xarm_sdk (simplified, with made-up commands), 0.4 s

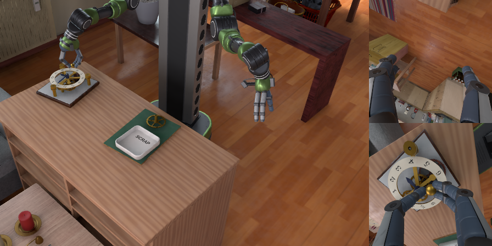R 494 -282 920, 1 0 -100, -83 56 -1, 11, tips 0 -16 144, 12 12 146, -12 13 146. L 531 686 1057, 33 34 -88, -94 6 -33, 126, tips 0 75 145, 12 -74 147, -12 -74 147. Base. Camera 1766 919 2073, -68 -31 -67, -46 89 4
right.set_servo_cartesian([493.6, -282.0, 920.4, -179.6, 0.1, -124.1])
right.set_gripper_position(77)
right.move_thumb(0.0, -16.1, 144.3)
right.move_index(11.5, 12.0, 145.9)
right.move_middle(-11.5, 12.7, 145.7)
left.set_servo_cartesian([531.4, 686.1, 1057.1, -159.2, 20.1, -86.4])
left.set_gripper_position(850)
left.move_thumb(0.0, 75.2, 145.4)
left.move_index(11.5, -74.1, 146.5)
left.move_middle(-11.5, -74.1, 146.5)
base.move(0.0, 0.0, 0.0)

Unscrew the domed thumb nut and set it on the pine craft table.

right.set_servo_cartesian([440.5, -276.5, 902.4, -180.1, 0.1, -142.1])
right.set_gripper_position(0)
right.move_thumb(0.0, -10.7, 142.3)
right.move_index(11.5, 7.0, 144.0)
right.move_middle(-11.5, 7.8, 143.8)
left.set_servo_cartesian([531.7, 686.1, 1057.0, -159.2, 20.0, -86.4])
